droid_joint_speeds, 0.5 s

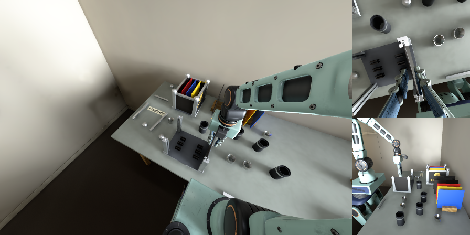R joints -11 -4 16 139 1 43 25, 286 132 199, 3 1 -100, 1 -100 -1, 18. Torso joints 388. Base. Head 28 52. Camera -13 170 698, 54 29 -79, 47 -88 0

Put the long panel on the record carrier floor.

[0.11, 0.39, -0.12, -0.61, -0.12, 0.23, -0.16, 0.83, 0.000, 0.000, 0.000, 0.000, 0.00, 0.00]
